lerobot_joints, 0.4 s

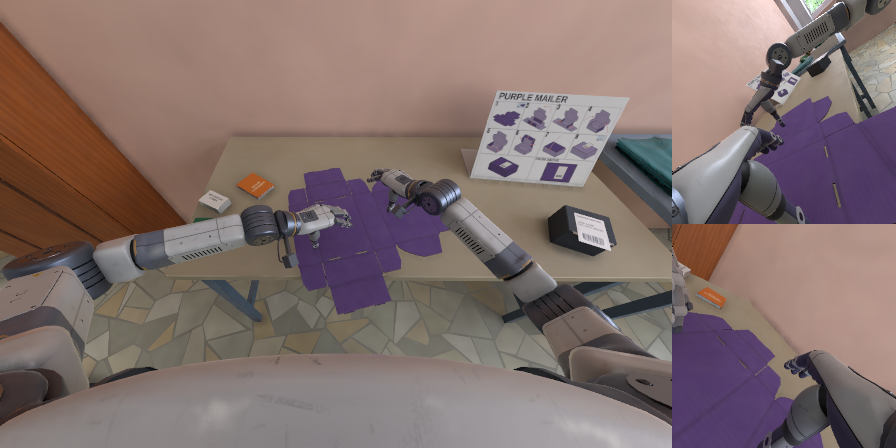R joints 30 38 -39 97 43 -38 5, 630 -144 864, 34 21 -92, 77 49 40, 96, tips 15 -12 123, 21 106 124, 4 106 125, -13 107 122, -28 104 102. L joints 52 45 -81 114 44 -26 16, 474 11 861, 19 -32 -93, -44 82 -37, 96, tips 15 12 123, 21 -106 124, 4 -106 125, -13 -107 122, -28 -104 102. Torso joints 700. Base. Head 0 54. Camera 123 0 1402, 58 0 -81, 0 -100 0
{"right_j1.pos": 30.0, "right_j2.pos": 37.6, "right_j3.pos": -39.1, "right_j4.pos": 97.3, "right_j5.pos": 42.6, "right_j6.pos": -37.6, "right_j7.pos": 4.9, "right_grip.pos": 100, "right_thumb_x.pos": 15.2, "right_thumb_y.pos": -12.0, "right_thumb_z.pos": 123.0, "right_index_x.pos": 21.1, "right_index_y.pos": 105.7, "right_index_z.pos": 124.2, "right_middle_x.pos": 4.0, "right_middle_y.pos": 106.3, "right_middle_z.pos": 125.3, "right_ring_x.pos": -12.5, "right_ring_y.pos": 106.7, "right_ring_z.pos": 121.6, "right_little_x.pos": -28.1, "right_little_y.pos": 104.4, "right_little_z.pos": 102.2, "left_j1.pos": 51.8, "left_j2.pos": 45.5, "left_j3.pos": -80.6, "left_j4.pos": 114.2, "left_j5.pos": 44.1, "left_j6.pos": -26.4, "left_j7.pos": 15.7, "left_grip.pos": 100, "left_thumb_x.pos": 15.2, "left_thumb_y.pos": 12.4, "left_thumb_z.pos": 122.9, "left_index_x.pos": 21.2, "left_index_y.pos": -105.5, "left_index_z.pos": 124.3, "left_middle_x.pos": 3.8, "left_middle_y.pos": -106.0, "left_middle_z.pos": 125.3, "left_ring_x.pos": -13.0, "left_ring_y.pos": -107.3, "left_ring_z.pos": 121.8, "left_little_x.pos": -28.0, "left_little_y.pos": -104.2, "left_little_z.pos": 102.3, "t1.pos": 700.2, "forward.pos": 0.0, "left.pos": 0.0, "turn_left.pos": 0.0, "pan.pos": 0.0, "tilt.pos": 54.3}

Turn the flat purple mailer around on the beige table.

{"right_j1.pos": 18.5, "right_j2.pos": 50.5, "right_j3.pos": -37.7, "right_j4.pos": 113.1, "right_j5.pos": 45.5, "right_j6.pos": -37.2, "right_j7.pos": 6.4, "right_grip.pos": 100, "right_thumb_x.pos": 15.6, "right_thumb_y.pos": -11.5, "right_thumb_z.pos": 123.6, "right_index_x.pos": 21.1, "right_index_y.pos": 105.6, "right_index_z.pos": 124.3, "right_middle_x.pos": 3.9, "right_middle_y.pos": 106.3, "right_middle_z.pos": 125.3, "right_ring_x.pos": -12.6, "right_ring_y.pos": 106.7, "right_ring_z.pos": 121.6, "right_little_x.pos": -28.1, "right_little_y.pos": 104.4, "right_little_z.pos": 102.2, "left_j1.pos": 53.0, "left_j2.pos": 42.5, "left_j3.pos": -76.1, "left_j4.pos": 100.5, "left_j5.pos": 42.9, "left_j6.pos": -23.0, "left_j7.pos": 19.1, "left_grip.pos": 100, "left_thumb_x.pos": 15.1, "left_thumb_y.pos": 11.9, "left_thumb_z.pos": 123.2, "left_index_x.pos": 21.1, "left_index_y.pos": -105.5, "left_index_z.pos": 124.4, "left_middle_x.pos": 3.9, "left_middle_y.pos": -106.2, "left_middle_z.pos": 125.3, "left_ring_x.pos": -12.9, "left_ring_y.pos": -106.6, "left_ring_z.pos": 121.8, "left_little_x.pos": -27.9, "left_little_y.pos": -104.5, "left_little_z.pos": 102.4, "t1.pos": 700.7, "forward.pos": 0.0, "left.pos": 0.0, "turn_left.pos": 0.0, "pan.pos": -0.2, "tilt.pos": 54.3}
